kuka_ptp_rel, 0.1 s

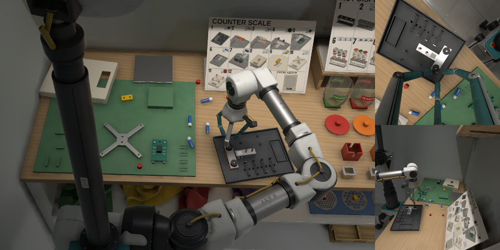R joints 92 65 -81 94 -92 95 103, 546 -344 871, 1 0 -100, -26 97 0, 34, tips 0 -23 200, 20 12 199, -20 12 199. Torso joints 256. Base. Camera -349 -182 2161, 59 -1 -81, 5 -100 5

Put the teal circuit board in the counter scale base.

PTP_REL {A1 0.01, A2 -0.98, A3 0.03, A4 0.84, A5 0.01, A6 0.09, A7 -1.88}
GRIP(34.8)
